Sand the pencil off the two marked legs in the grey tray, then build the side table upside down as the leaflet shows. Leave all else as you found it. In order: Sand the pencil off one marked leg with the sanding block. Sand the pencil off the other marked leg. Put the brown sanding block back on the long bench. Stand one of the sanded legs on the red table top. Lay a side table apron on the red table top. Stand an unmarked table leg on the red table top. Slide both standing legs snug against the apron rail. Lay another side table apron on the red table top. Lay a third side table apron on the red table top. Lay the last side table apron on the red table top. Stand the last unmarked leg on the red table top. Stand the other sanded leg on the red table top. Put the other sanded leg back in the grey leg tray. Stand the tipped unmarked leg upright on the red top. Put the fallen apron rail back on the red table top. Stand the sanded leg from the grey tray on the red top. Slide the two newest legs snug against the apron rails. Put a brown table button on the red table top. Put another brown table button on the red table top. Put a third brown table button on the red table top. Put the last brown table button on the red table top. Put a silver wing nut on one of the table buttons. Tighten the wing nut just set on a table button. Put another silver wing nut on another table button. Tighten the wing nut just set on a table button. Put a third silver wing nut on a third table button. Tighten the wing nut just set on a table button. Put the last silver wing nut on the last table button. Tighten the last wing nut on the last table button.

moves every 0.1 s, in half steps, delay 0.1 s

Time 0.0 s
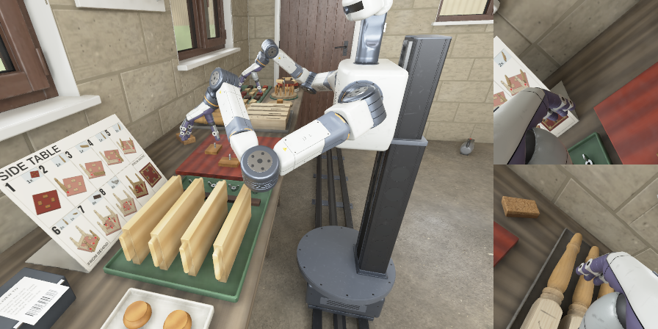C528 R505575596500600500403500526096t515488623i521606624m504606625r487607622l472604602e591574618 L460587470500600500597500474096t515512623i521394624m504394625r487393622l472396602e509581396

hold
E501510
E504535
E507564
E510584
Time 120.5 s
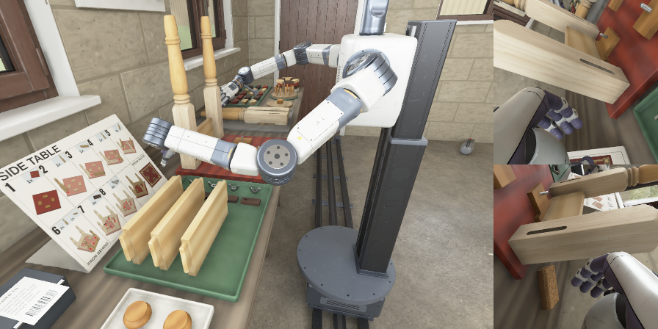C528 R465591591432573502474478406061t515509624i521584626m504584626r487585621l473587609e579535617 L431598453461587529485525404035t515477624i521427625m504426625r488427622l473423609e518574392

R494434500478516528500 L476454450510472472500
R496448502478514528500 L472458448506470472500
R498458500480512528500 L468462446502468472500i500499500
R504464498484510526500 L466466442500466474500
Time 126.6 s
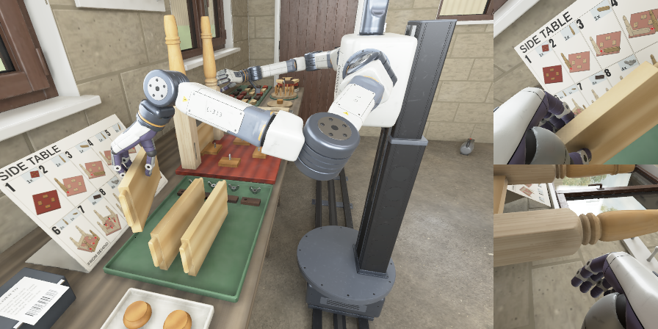C528 R465570590412547500472448419061t515509624i521584626m504584626r487585621l473587609e592546620 L437573387500600502600500504015t516468624i521438625m504438625r488440621l473441609e536549360

hold
L500496500
hold
hold
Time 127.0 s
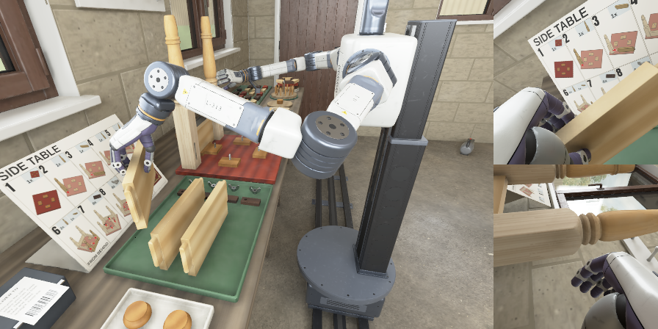C528 R465570590412547500472448419061t515509624i521584626m504584626r487585621l473587609e592546620 L437571386500600502599499513015t515468624i521438625m504438625r488439622l473441609e536549361

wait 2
B500497501
B500492502
B500486503
R502500504500500500500 B500480503
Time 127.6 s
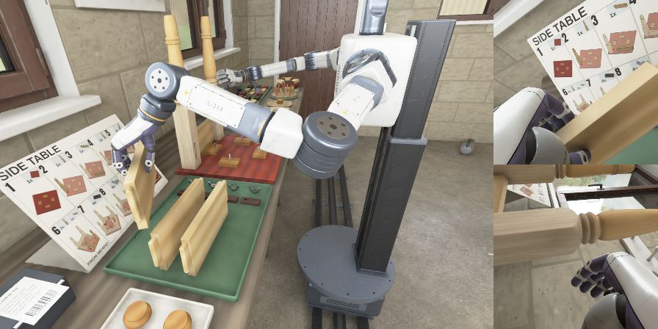C528 R465569591412547499473448419061t515509624i521584626m504584626r487585621l473587609e592546622 L438572387500600502599499513015t515468624i521438625m504438625r488439622l473441609e536549362

B500474505
B500469506
B499464507
B499460508
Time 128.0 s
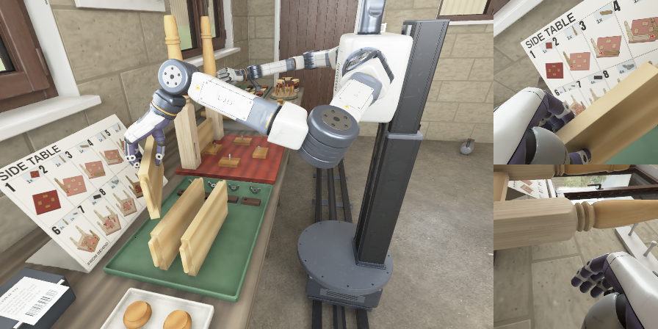C528 R466569600412547498474448419061t515509624i521584626m504584626r487585621l473587609e593546631 L442572396500600502599499515015t515468624i521438625m504438625r488439622l473441609e540549371

R502500502 B499455510
B498450510
B497445511
B497442511
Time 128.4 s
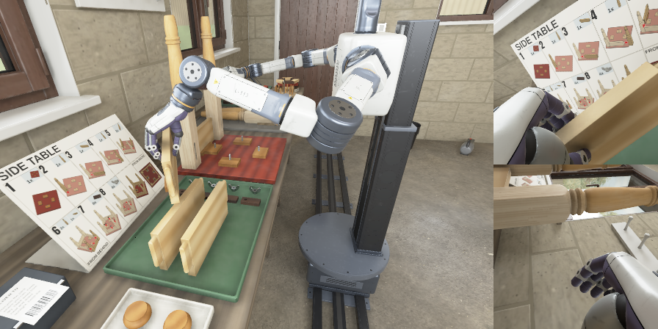C528 R468570615412547496476448418061t515509624i521584626m504584626r487585621l473587609e594546649 L450572410500600502598499517015t515468624i521438625m504438625r488439622l473441609e548549387

B497439512
L500498500 B496435513
B495433514
B494430514
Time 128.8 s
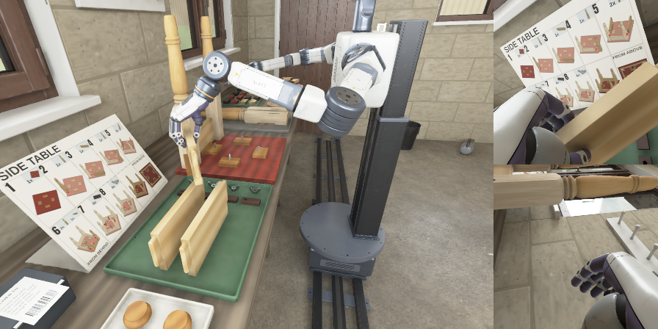C528 R470570635412547493479448417061t515509624i521584626m504584626r487585621l473587609e595546673 L460572429500600502598499521015t515468624i521438625m504438625r488439622l473441609e559549409

B493428514
B492426515
B491426515
B490424515
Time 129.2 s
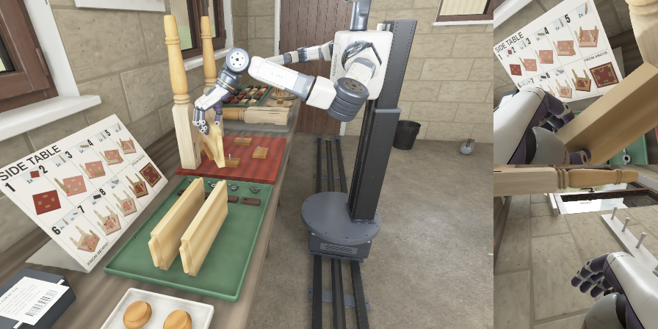C528 R474570658413547489483448416061t515509624i521584626m504584626r487585621l473587609e597546701 L473571452500600502597500525015t515468624i521438625m504438625r488439622l473441609e572549436

B490425515
B489424515
B488426515
B487427515
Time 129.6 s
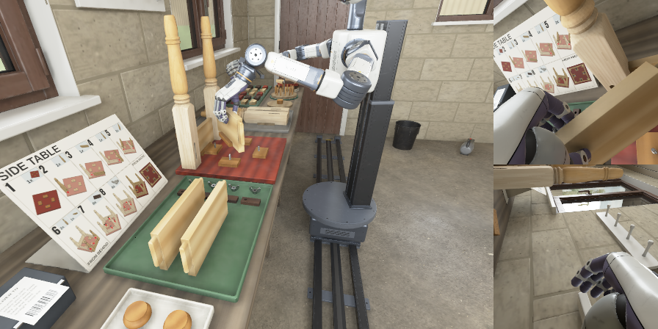C528 R478570683413547485486448416061t515509624i521584626m504584626r487585621l473587609e599546730 L486571477500600502596500530015t515468624i521438625m504438625r488439622l473441609e586549465

B486428515
B486431514
B486433513
B486437513
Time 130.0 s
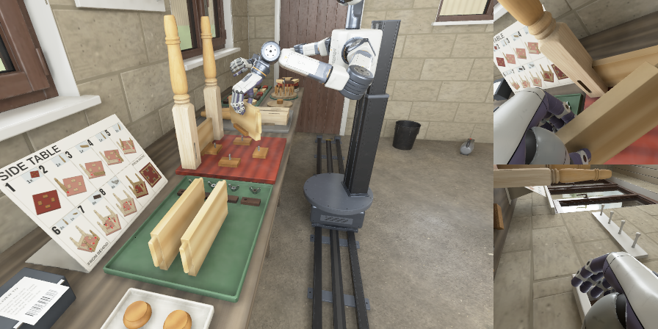C528 R483570705414547481490448415061t515509624i521584626m504584626r487585621l473587609e601546759 L500571500500600502594500534015t515468624i521438625m504438625r488439622l473441609e599549493

B487440512
Lt499484495m501505498 B487443512
B486448511
B487452510
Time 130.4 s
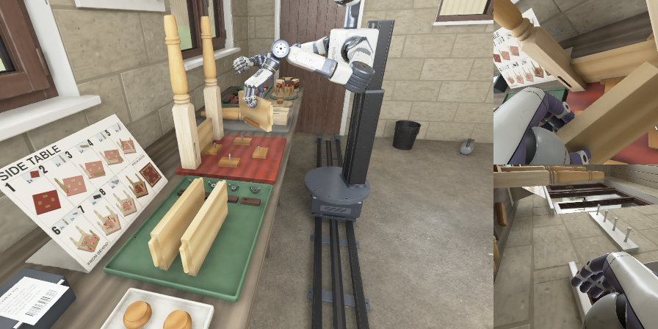C528 R486570724415547478493448415061t515509624i521584626m504584626r487585621l473587609e602546783 L510571520500600502593500537015t515468624i521438625m504438625r488439622l473441609e611549517

B489456509
B489460508
B490465507
B491470506
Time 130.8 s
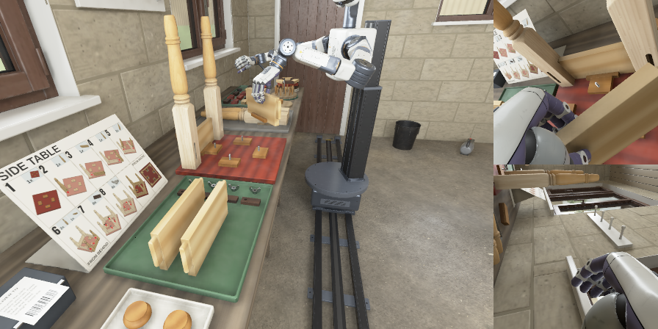C528 R489570738415547476495448415061t515509624i521584626m504584626r487585621l473587609e604546800 L519571534500600502592500539015t515468624i521438625m505439625r488439622l473441609e619549535

B493475505
B495480504
B496486503
B497492502
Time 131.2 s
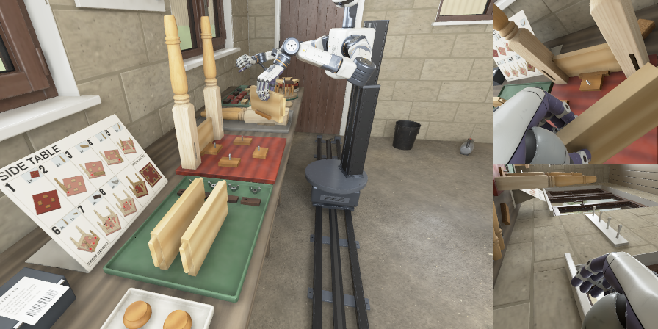C528 R491570746416547475497448415061t515509624i521584626m504584626r487585621l473587609e604546810 L523571542500600502591500541015t515468624i521438625m505439625r488439622l473441609e624549545

hold
hold
hold
hold
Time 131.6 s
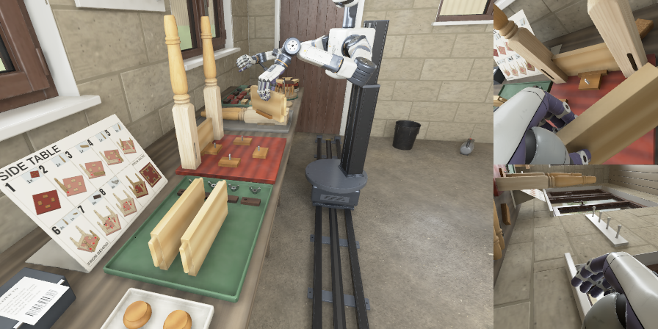C528 R491569746416547474497448415061t515509624i521584626m504584626r487585621l473587609e604546812 L524571543500600502591500541015t515468624i521438625m505439625r488439622l473441609e625549547

hold
hold
hold
hold
L500498500500490500500
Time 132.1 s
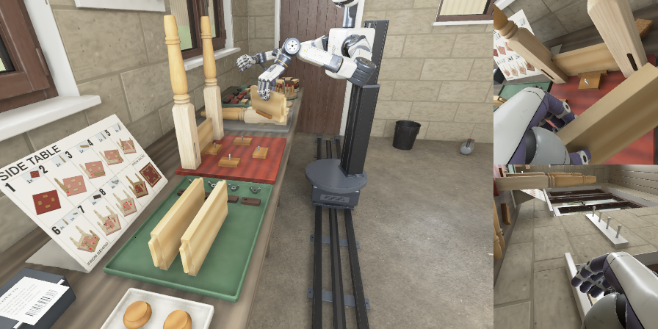C528 R491570746416547474497448415061t515509624i521584626m504584626r487585621l473587609e604546812 L524571543500600502591500541015t515468624i521438625m505439625r488439622l473441609e625549547

L501498502499480502500
L498502506498470501500t501483495l500501499
L494510506498466501500
L486522510500462500500
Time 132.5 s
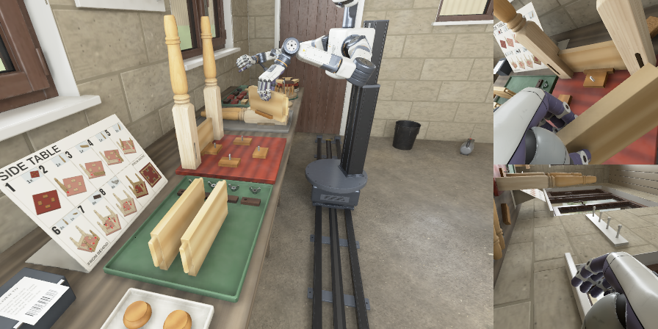C528 R491570746416547474497448415061t515509624i521584626m504584626r487585621l473587609e604546812 L524572543499600501586500551015t515469624i521438625m505439625r488439622l473441609e624549547

L483530516500460500500
L477540520500460500500
L473548521499460502500
L466556523499460502500
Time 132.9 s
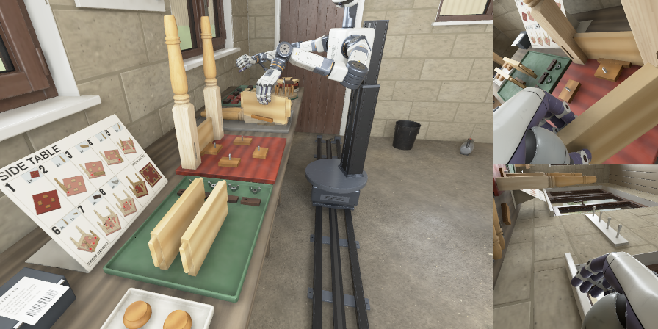C528 R491570746416547474497448415061t515509624i521584626m504584626r487585621l473587609e604546812 L521577546498600501570501571015t515468624i521438625m505439625r488440622l473441609e618553551

L459562523499460502500
L451566523500462500500
L449566522500464500500
L457554518499470502500
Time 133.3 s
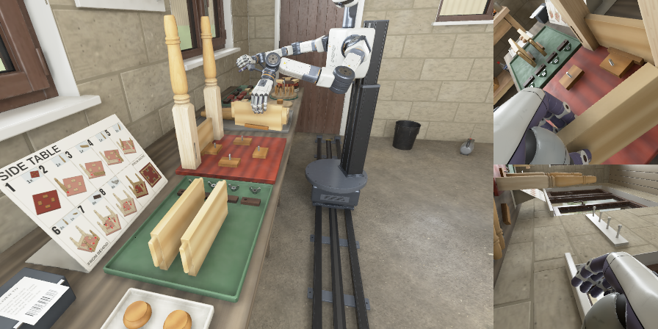C528 R491570746416547474497448415061t515509624i521584626m504584626r487585621l473587609e604546812 L513589550497600500549501587015t515468624i521438625m505439625r488440622l473441609e607560559

L469538512499478502500
L484518506
hold
hold
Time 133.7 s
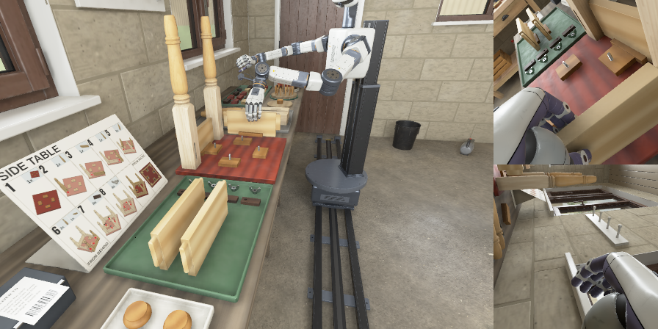C528 R491570746416547474497448415061t515509624i521584626m504584626r487585621l473587609e604546812 L506598552497600500534501594015t515468624i521438625m505439625r488440622l473441609e599563567

hold
hold
L495510494501496498500
L492524491503492497500
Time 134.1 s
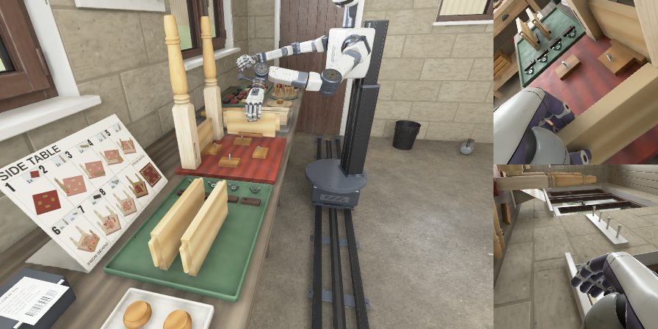C528 R491570746416547474497448415061t515509624i521584626m504584626r487585621l473587609e604546812 L506598553497600500535501594015t515468624i521438625m505439625r488440622l473441609e599563567

L492528493
L494520498l501500500
L498508499500498500500
hold
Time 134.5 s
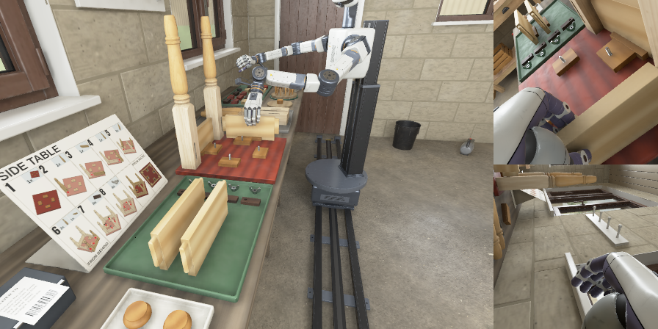C528 R491570746416547474497448415061t515509624i521584626m504584626r487585621l473587609e604546812 L504603551498600501531499595015t515468624i521438625m505439625r488440622l473441609e597564569

hold
hold
L498498501
L495498503
L491498503
